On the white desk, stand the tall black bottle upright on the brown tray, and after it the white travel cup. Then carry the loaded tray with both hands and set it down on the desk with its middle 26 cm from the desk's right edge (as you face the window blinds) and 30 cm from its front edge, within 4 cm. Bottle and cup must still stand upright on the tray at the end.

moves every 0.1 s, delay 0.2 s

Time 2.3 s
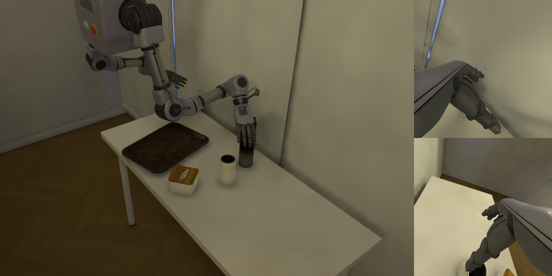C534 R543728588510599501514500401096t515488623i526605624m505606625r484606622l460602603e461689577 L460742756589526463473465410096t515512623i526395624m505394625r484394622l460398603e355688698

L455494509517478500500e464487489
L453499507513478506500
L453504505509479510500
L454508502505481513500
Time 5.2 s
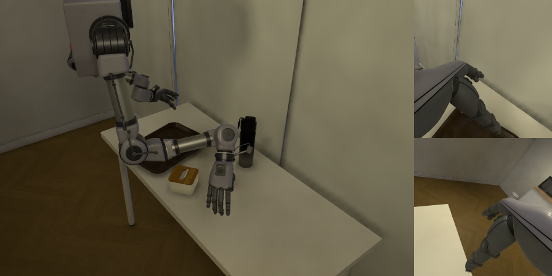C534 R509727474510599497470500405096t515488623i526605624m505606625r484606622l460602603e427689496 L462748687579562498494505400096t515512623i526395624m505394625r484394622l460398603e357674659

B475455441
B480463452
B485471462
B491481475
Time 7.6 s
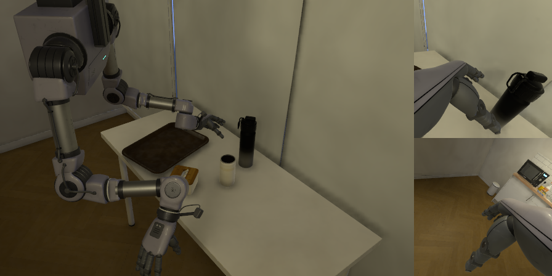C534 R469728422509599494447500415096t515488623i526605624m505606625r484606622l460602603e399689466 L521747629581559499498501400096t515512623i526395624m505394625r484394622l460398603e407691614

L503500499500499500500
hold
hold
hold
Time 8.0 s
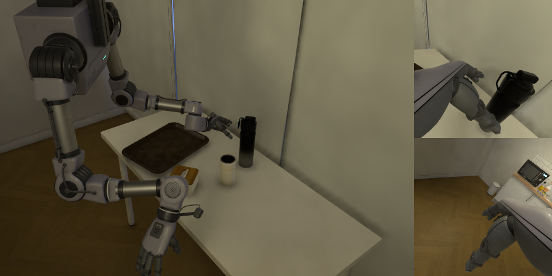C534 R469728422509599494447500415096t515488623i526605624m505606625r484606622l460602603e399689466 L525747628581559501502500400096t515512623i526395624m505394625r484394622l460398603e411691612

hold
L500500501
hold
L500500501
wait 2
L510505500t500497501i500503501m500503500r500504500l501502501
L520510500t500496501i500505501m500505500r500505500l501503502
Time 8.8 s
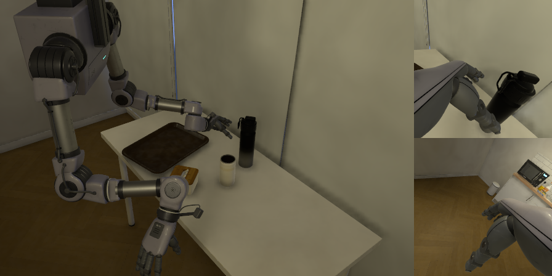C534 R469728422509599494447500415096t515488623i526605624m505606625r484606622l460602603e399689466 L525747629581559501501500400096t515512623i526395624m505394625r484394622l460398603e411691613

L531514500t500495501m500505500r500505500
L535517500t500496501i500504500m500504500r500503500
L535516500t500493502i500503501r500502500l500502501
L531513500t500499500i500501500l500499500
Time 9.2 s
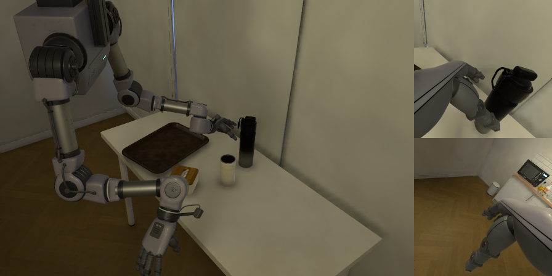C534 R469728422509599494447500415096t515488623i526605624m505606625r484606622l460602603e399689466 L534752629581558501501500400094t515507624i525400626m505399625r484399622l461401605e425689610

L524511501t500496500i500502500m500501500l500501501
L519508500t500492501i500505500m500503500
L511504499t500502499i500499499m500501500
Li500497500
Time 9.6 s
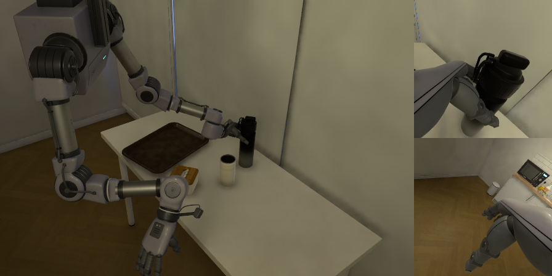C534 R469728422509599494447500415096t515488623i526605624m505606625r484606622l460602603e399689466 L547757629581558501501500400087t515503625i525403626m505400625r484400622l461402605e444682606

Li500495500m500499500
hold
hold
Lt500497500i500499500m500502500r500502500l500499499
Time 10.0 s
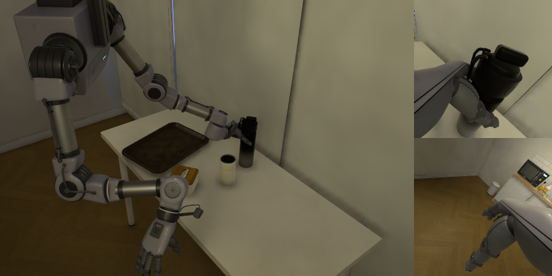C534 R469728422509599494447500415096t515488623i526605624m505606625r484606622l460602603e399689466 L548758629581558501501500400090t515505624i525400626m505401625r484400622l461403606e446680606

Lt500494500m500505500r500505500l500501501
Lt500491500m500509500r501508500l501504502
Lt500490500m500510500r501510500l502507503
Lt500494500m500510500r501511500l501505502
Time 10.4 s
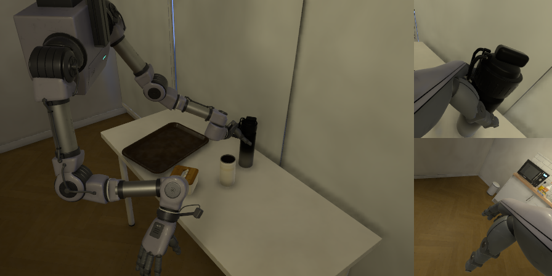C534 R469728422509599494447500415096t515488623i526605624m505606625r484606622l460602603e399689466 L548758629581559501501500400085t515501624i526398626m505404625r485404622l461403605e446680606

Lt500494500m500505500r500505500l501505502
Lt500492500i500504501m500501500r500498500l500501501
Lt501477499i499511503m500504500r500496500
Lt502464495i499518503m500509499
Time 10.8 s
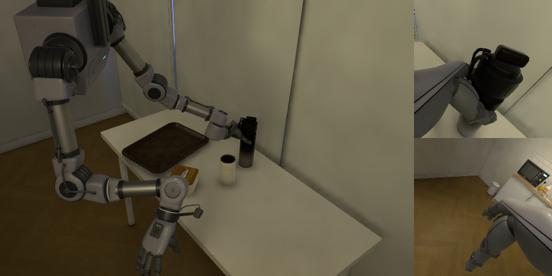C534 R469728422509599494447500415096t515488623i526605624m505606625r484606622l460602603e399689466 L548758629581559501502500400076t515495624i526398626m505412625r486413622l463409608e446680606

L500500500t502462493i499516502m500513498r500501500
L500499501t502463492i500512501m500515498r500505500l500499500
L500494501t502463492i500509501m500516498
L500486501i500508501r500505500
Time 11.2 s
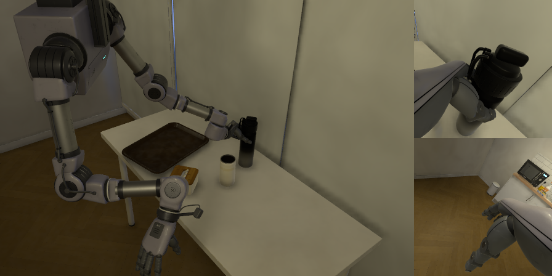C534 R469728422509599494447500415096t515488623i526605624m505606625r484606622l460602603e399689466 L548758629581558501501500400067t516490625i524409628m505410625r485410622l463411609e446680606

L501475501i500508501m500517498
L502469500500500500500
L501472500
L501480500
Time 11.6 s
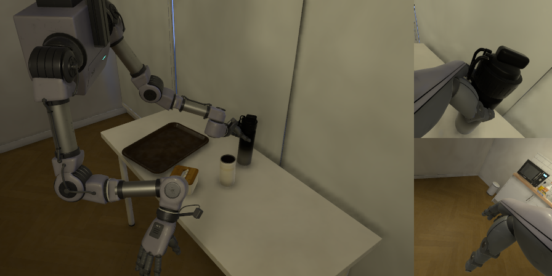C534 R469728422509599495447500415096t515488623i526605624m505606625r484606622l460602603e399689466 L548752629581559501502500400067t513490625i524409628m505409625r485410622l463410609e438684609

L501489501t506465492i500507500m500517498
L501495500
hold
Lt504466493i500505501r500505500
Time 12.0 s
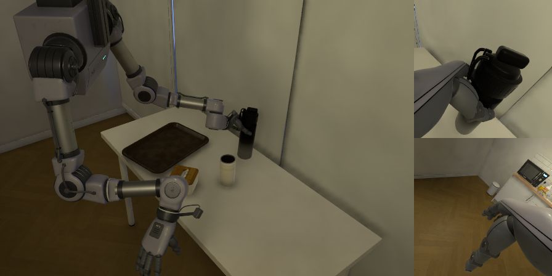C534 R469728422509599494447500415096t515488623i526605624m505606625r484606622l460602603e399689466 L548745629581559501502500400066t514490625i524409628m505409625r485410622l463410609e435685610

L499498501t503470495i501503501m500516499
L492498504500498500500t503471495i501503501r500504500
L483498508500494500500t503472495i501504500m500515498r500504500
L471499514500491500500i501504500r500504500
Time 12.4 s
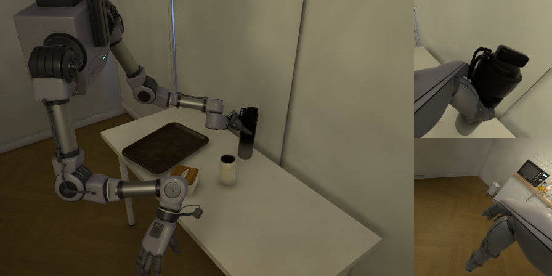C534 R469728422509599494447500415096t515488623i526605624m505606625r484606622l460602603e399689466 L548745629581559501502500400067t515490625i525408627m505409625r485410622l463410609e433686610

L461498518500488500500t503471495i501505501r500504500
L454499521501486500500i501504501m500516498r500504500
L453498521501486500500
L452498522500485500500t504470495i501506501r500505500
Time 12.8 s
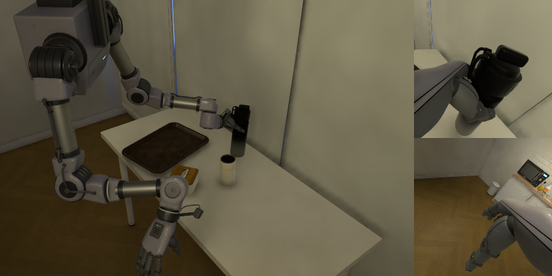C534 R469728422509599495447500415096t515488623i526605624m505606625r484606622l460602603e399689466 L534745635580559513516499401067t515490625i525408627m505409625r485410622l463410609e422689612

L452498522500485500500t504469494i501506501r500505500
L452498522501485500500i501506501r500505500
L452498522501485500500t504468494i501507501r500505500
L453498523501485500500i501507501r500505500
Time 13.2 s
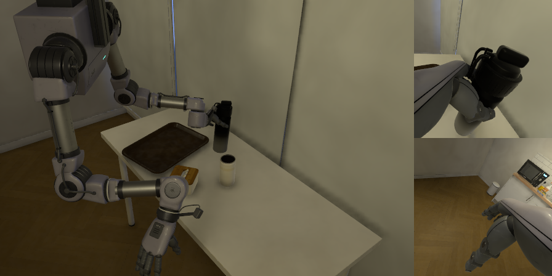C534 R469728422509599495447500415096t515488623i526605624m505606625r484606622l460602603e399689466 L514745645575559529537499407067t515490625i525407627m505409625r485410622l463410609e408691616

L452499523500485500500i501507501r500505500
L452499523500485500500i501507501r500505500
L451499523501485500500i501507501r500505500
L453498523501485500500i501507501r500505500
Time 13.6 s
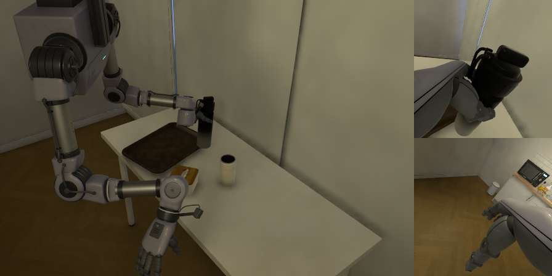C534 R469728422509599495447500415096t515488623i526605624m505606625r484606622l460602603e399689466 L493745654567559544555499417067t515490625i525407627m505409625r485410622l463410609e398690622

L453498522500485501500i501507501r499505500
L453498523500485501500i501507501r499505500
L454500523500485500500i501506501r499505500
L459508520501487500500i501506501r499505500
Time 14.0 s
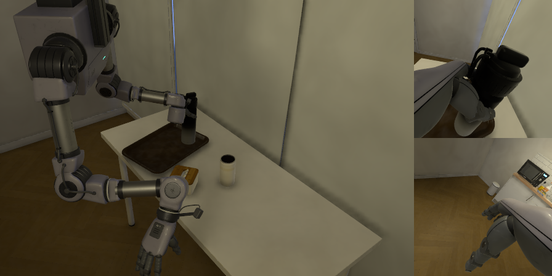C534 R469728422509599495447500415096t515488623i526605624m505606625r484606622l460602603e399689466 L473744664556559558572500430067t515490625i525407628m505409625r485410621l463410609e389686630

L468516516501490501500i501506501r499505500
L482524508500494501500i501507501r499505500
L494525503i501507501r499505500
L500521500i501507501r499505501
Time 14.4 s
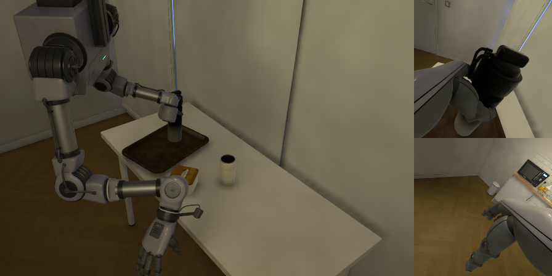C534 R469728422509599494447500415096t515488623i526605624m505606625r484606622l460602603e399689466 L457749671546559567582500443067t515490625i525407627m505409625r485410621l463410609e386684634

L500512500i501507500m499517498r499505501
L500505500i501506500m499517498r499505500
L500501500i502506501r499504500
Li502504501r499504500
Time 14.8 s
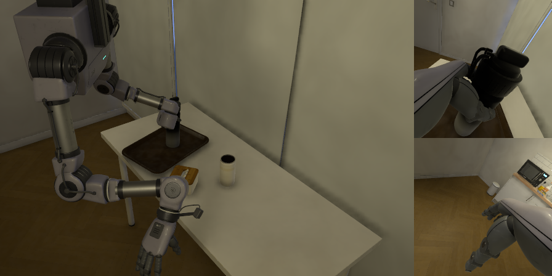C534 R469728422509599494447500415096t515488623i526605624m505606625r484606622l460602603e399689466 L456757671546559567583500444066t516489625i525408627m505409625r485410622l463410609e389686631

Lt502470495i502504501m499517499r499504500
L500501501t501477497i501504501m499512500r499503500
Lt500492500i500502500m500504500r500501500
L500501500t499500500i500501500m500500499r500499500
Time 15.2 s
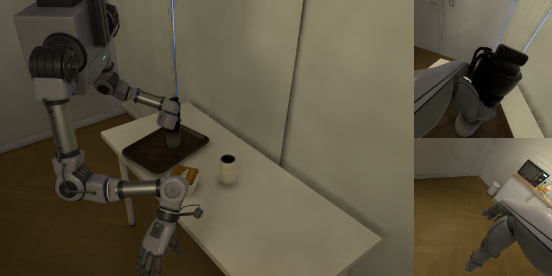C534 R469728422509599494447500415096t515488623i526605624m505606625r484606622l460602603e399689466 L456757671546559567583500444067t517489625i525407627m505409625r485410622l463410609e389686631

Lt500501500i500500501m500499500l500499500
Li500499500m500499500r500499500
Lt500500499i500499500m500499500r500498500l500498499
Lt500502500i500497500m500497500r500496500l499497499
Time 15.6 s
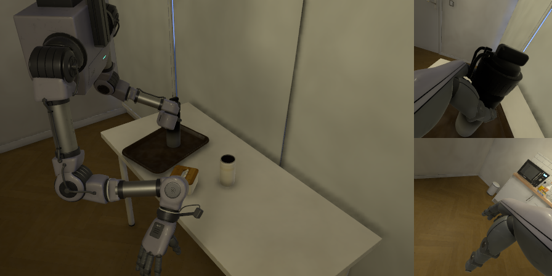C534 R469728422509599494447500415096t515488623i526605624m505606625r484606622l460602603e399689466 L456757671546559567583500444071t517492625i525406627m505407625r485410622l463410609e389686631

Lt499507500i501493499m500494500r499493500l499494498
Lt498514499i501490497m500491500r499491500l498493497
Lt499514499i501491497m500492500r499492500l499494497
Lt499508500i501491497m500496500r500496500
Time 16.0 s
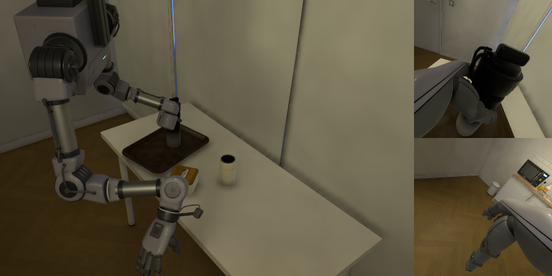C534 R469728422509599494447500415096t515488623i526605624m505606625r484606622l460602603e399689466 L456757671545559567583500444081t516497625i525400626m505403625r485404622l462407608e389686631

Li501491497m500500499r500500499
L499499499m500502500r500501500
L494494491t500499500m500502500r500501500
L487489481
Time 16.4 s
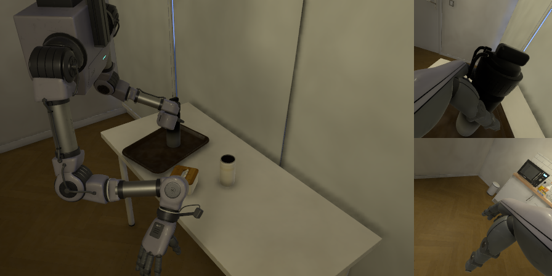C534 R469728422509599494447500415096t515488623i526605624m505606625r484606622l460602603e399689466 L456757671545559567583500444096t515508624i526391623m505398625r484399622l462405607e389686631

L481485472i500499500
L479483466i500501500
L485484462500504501500i500503501
L495487459500509502500i500503501
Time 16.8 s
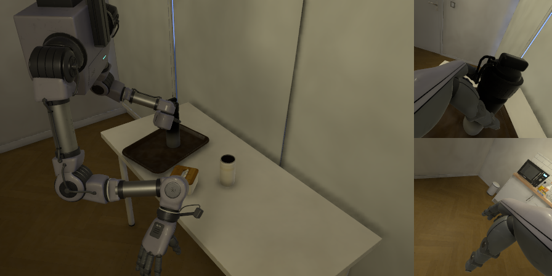C534 R469728422509599494447500415096t515488623i526605624m505606625r484606622l460602603e399689466 L450752663545559567583500444096t515507624i526390623m505399625r484399622l462405607e379686625

L510495463500514503500
L523501468499518503500i500502501
L530504474499519503500
L531505475499520504500
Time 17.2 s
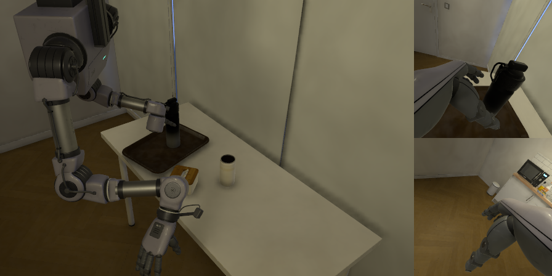C534 R469728422509599494447500415096t515488623i526605624m505606625r484606622l460602603e399689466 L451749647552562559573503432096t515507624i526393624m505399625r484399622l462405607e372686611

L531506474499520504500
L531506475498519504500
L531506475498519504500
L532506475498520504500i500501500
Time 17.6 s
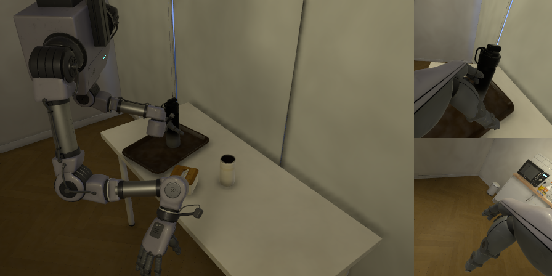C534 R469728422509599494447500415096t515488623i526605624m505606625r484606622l460602603e399689466 L464751635563566541551505414095t515507624i526395624m505399625r484400622l462405607e374688604

L531505475498519504500
L531506475498520504500i500502501
L532505476499520504500i500502501
L532505476499519504500i500503501
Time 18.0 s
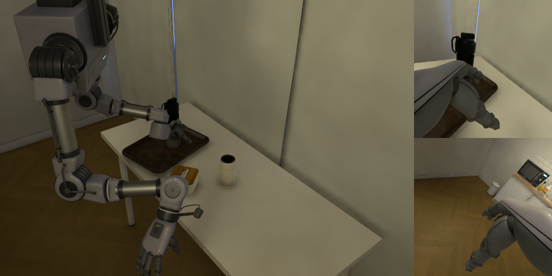C534 R469728422509599494447500415096t515488623i526605624m505606625r484606622l460602603e399689466 L478754624567571521525505403095t515507624i526396625m505399625r484400622l462405607e378689601

L532506476498519504500i500503500
L532506475498520504500i500502500
L532505476498519504500
L532505476498519504500
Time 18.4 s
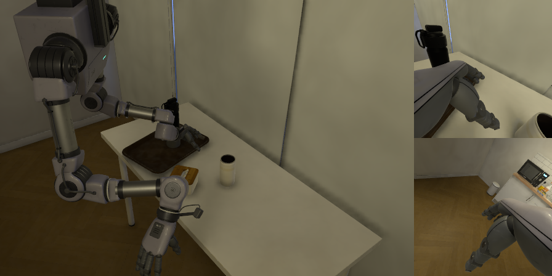C534 R469728422509599494447500415096t515488623i526605624m505606625r484606622l460602603e399689466 L492756613566575501497504400093t515507624i525400626m505399625r484400622l462405607e385691601

L528505480498517503500
L521504485499513502500
L511502491499507502500
L504500497499503501500
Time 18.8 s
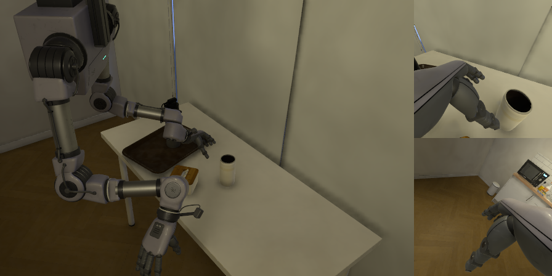C534 R469728422509599494447500415096t515488623i526605624m505606625r484606622l460602603e399689466 L504758603561578483472501404093t515507624i525400625m505399625r484400622l462405607e393692603

hold
hold
L506508497t500499500i500501500m500501500r500501500l500498499
L514516494
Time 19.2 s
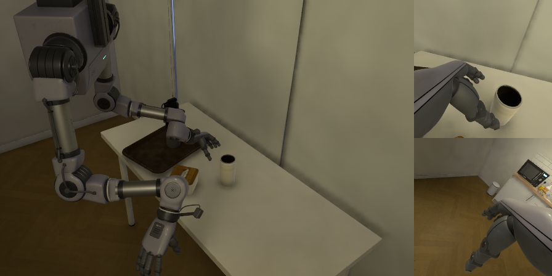C534 R469728422509599495447500415096t515488623i526605624m505606625r484606622l460602603e399689466 L506759601559578480467500405093t515507624i525400625m505399625r484400622l462405607e394692604

L523522491i500501500
L527525491
L527522490
L525518491
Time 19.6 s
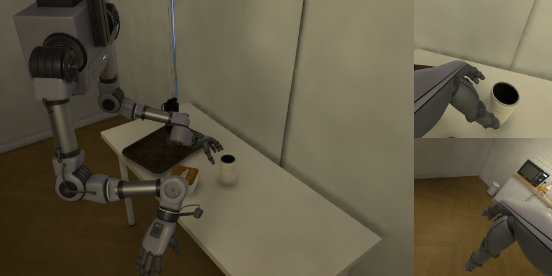C534 R469728422509599494447500415096t515488623i526605624m505606625r484606622l460602603e399689466 L512766599559578480467500405091t515506624i525401626m505400625r484400622l462406607e406692600

L521512493
L517508494
L510504496
hold
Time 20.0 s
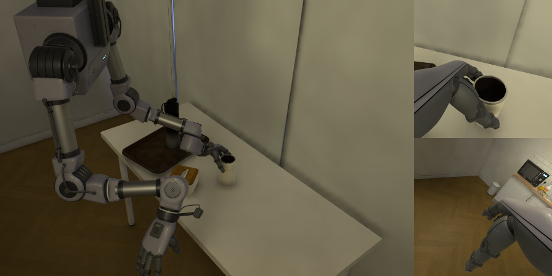C534 R469728422509599494447500415096t515488623i526605624m505606625r484606622l460602603e399689466 L522773596559578480467500405091t515506624i525401626m505400625r484400622l462406607e420690597

hold
hold
Lt500497500i500502500m500502500r500502500l501503501
Lt500494500i500505500m500505500r500505500l501506502
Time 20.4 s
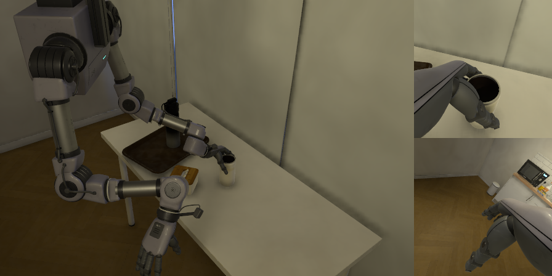C534 R469728422509599494447500415096t515488623i526605624m505606625r484606622l460602603e399689466 L524773595559578480467500405091t515506624i525401626m505400625r484400622l462406607e421690596

Lt500491500i499508500m500509500r501508500l501506502
Lt499490500i499509500m500510500r501510500l501504500
Lt499495500i499510500m500511500r501511500l500502499
Lt500495500i500504500m500505500r500505500l500500499
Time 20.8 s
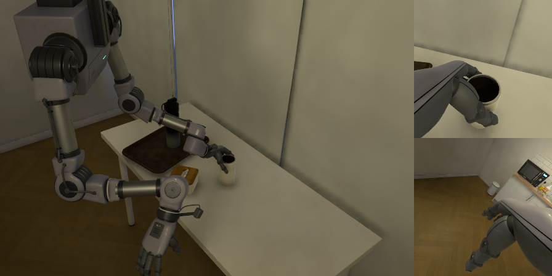C534 R469728422509599494447500415096t515488623i526605624m505606625r484606622l460602603e399689466 L524773595559578480468500405074t515497624i525409626m505409625r485408622l464416610e421690596

Lt500495500i500504500m500504500r500504500
Lt500490500i500503500m500502500r500504500l500501499
Lt501477498i499510499m500506499
Lt502468496i499514499m500509499
L500499500t501474497i499511500r500504500
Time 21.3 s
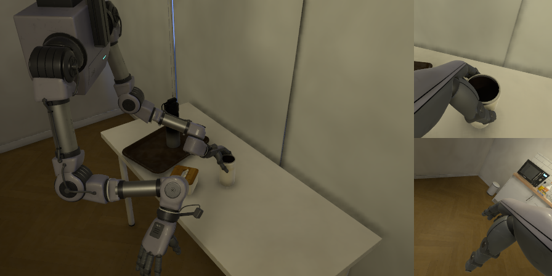C534 R469728422509599494447500415096t515488623i526605624m505606625r484606622l460602603e399689466 L524773595559578480467500405063t515492624i524416626m505413625r486416622l464417609e421690596

L500493500t501478497i499511499l500502500
L500486500t501484498i499508499m500508499r500503500l501503500
L500477501t501487499i500506499m500507499
L501472500t501489500i500504500r500502500
